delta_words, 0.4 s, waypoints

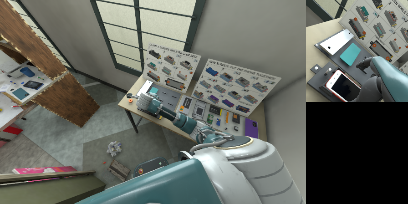R -18 619 379, 1 100 0, 35 0 94, 95, tips 15 -7 124, 23 101 125, 6 104 125, -10 40 66, -21 39 59. Base. Head -18 57. Camera 691, 0 84 54, 100 0 0

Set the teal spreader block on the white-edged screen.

R right 4 down 1 away 28 ccw 21 close 26t500513500i500487500m501488500l500500500
